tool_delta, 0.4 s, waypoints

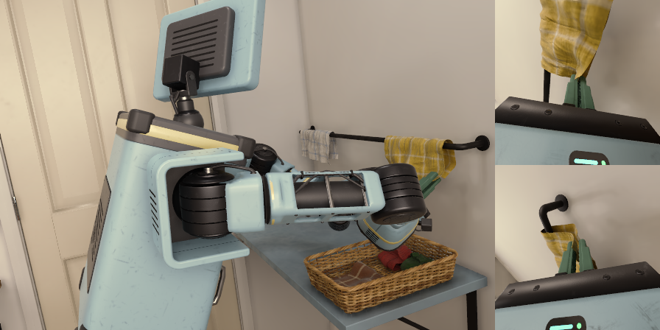R 459 276 1023, 82 -49 29, 46 87 17, 7. L 396 285 1205, 81 -51 29, 47 86 18, 2. Base. Camera 1352, -2 17 98, 99 13 0

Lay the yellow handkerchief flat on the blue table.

R499499498499500500493 L499499498499500500498 B500500500
